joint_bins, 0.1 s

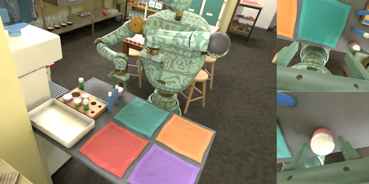R joints 27 56 -51 140 89 -121 109, 288 -231 48, 0 0 -100, -1 -100 0, 68. L joints 123 11 -98 114 -98 93 -108, 348 -14 277, 0 0 -100, 0 -100 0, 110. Torso joints 278. Base. Camera 1213 346 816, -74 -35 -58, -49 86 11

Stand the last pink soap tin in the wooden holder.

127 128 128 127 126 130 126 157 128 128 128 128 128 128 128 255 128 128 128 128
